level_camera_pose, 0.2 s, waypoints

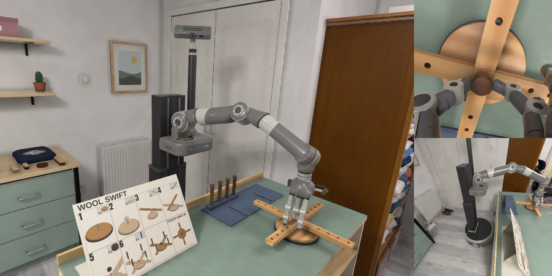R 441 617 1070, 0 100 0, -56 0 -83, 29, tips 0 -29 175, 30 96 176, 0 23 177, -30 96 176. Base. Camera 710, 1 25 97, 100 -4 0
R610654517500600500444500417029t500500500i500500500m500500500r500500500 B500500500

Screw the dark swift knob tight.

R611654518500600500414500449015t500518494i500498501m500472488r500499501
